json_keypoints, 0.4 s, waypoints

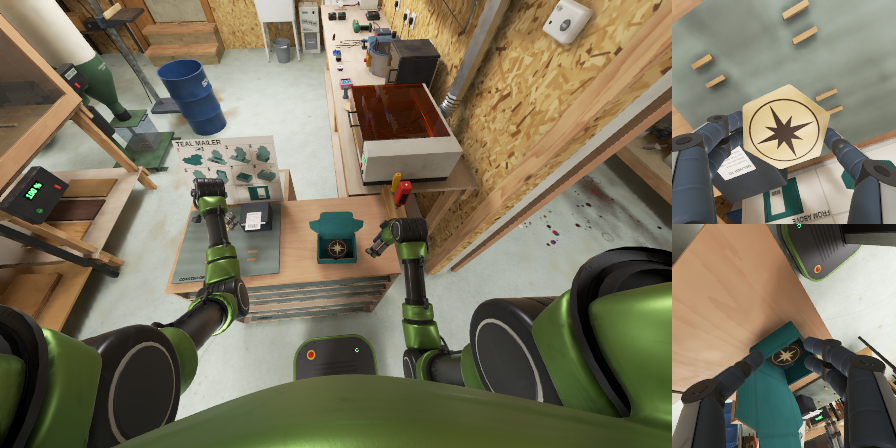R 459 -179 1006, 3 42 -91, -84 50 21, 43, tips 0 -31 145, 12 30 146, -12 30 146. L 622 401 1003, -1 -1 -100, 50 86 -1, 82, tips 0 50 145, 12 -49 147, -12 -49 147. Base. Camera 103 -5 1761, 52 -5 -85, -9 -100 0
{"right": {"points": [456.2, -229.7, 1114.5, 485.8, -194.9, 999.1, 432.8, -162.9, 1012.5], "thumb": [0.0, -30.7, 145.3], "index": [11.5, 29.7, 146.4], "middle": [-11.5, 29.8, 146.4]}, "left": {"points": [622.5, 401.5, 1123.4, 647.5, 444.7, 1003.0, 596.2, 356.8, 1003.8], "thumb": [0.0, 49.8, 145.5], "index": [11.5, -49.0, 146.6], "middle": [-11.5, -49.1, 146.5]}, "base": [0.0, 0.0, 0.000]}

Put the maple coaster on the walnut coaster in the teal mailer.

{"right": {"points": [455.8, -230.3, 1114.5, 485.4, -195.3, 999.2, 432.6, -163.4, 1012.6], "thumb": [0.0, -30.9, 145.2], "index": [11.5, 30.0, 146.5], "middle": [-11.5, 30.2, 146.5]}, "left": {"points": [560.9, 253.6, 1118.2, 583.2, 289.8, 997.7, 535.9, 215.5, 998.8], "thumb": [0.0, 38.2, 145.5], "index": [11.5, -38.8, 146.6], "middle": [-11.5, -39.9, 146.5]}}
